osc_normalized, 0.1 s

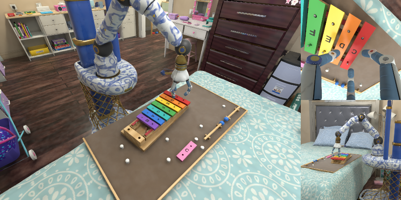R 504 184 113, 6 1 -100, -5 100 1, 63, tips 0 -39 147, 34 20 146, -34 20 146. Base. Camera 872 -377 597, -56 53 -64, 68 73 1

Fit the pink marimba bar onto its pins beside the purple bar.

[0.105, -0.088, 0.001, 0.006, -0.011, -0.149, 0.12, 0.000, 0.000, 0.000, 0.000, 0.000, 0.000, 0.000, 0.000, 0.000, 0.000, 0.000, 0.000]
